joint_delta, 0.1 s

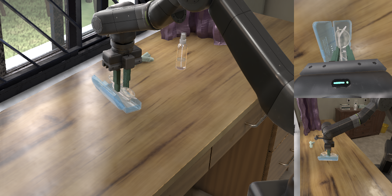R joints 53 63 48 0 68 12, 414 -585 52, 0 0 -100, -91 -42 0, 20. Torso joints 387. Camera 588 720 768, -17 -85 -50, -99 17 4

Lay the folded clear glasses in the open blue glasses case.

R499510503500486501499
